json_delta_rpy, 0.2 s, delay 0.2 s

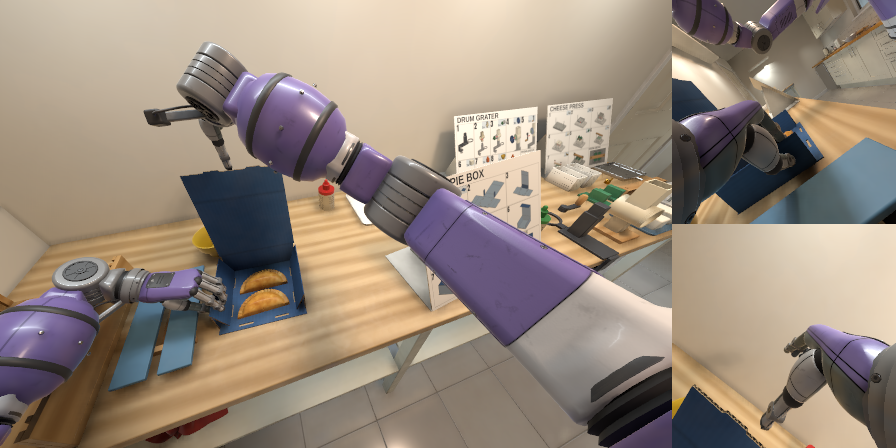R 675 109 319, 41 11 -91, 88 23 42, 96, tips 15 -12 123, 21 103 125, 4 106 125, -13 107 122. L 457 176 46, -4 -50 -87, 7 87 -50, 6, tips 16 -34 124, 20 -55 126, 5 -54 126, -13 -54 122. Base. Camera 149 -20 508, 73 -18 -66, -24 -97 0

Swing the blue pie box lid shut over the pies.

{"right": {"position": {"x": -16.4, "y": 0.8, "z": -6.0}, "rotation": {"roll": 0.0, "pitch": 0.0, "yaw": 0.5}}, "left": {"position": {"x": 0.3, "y": 0.0, "z": -0.3}, "grip": 0.00}}
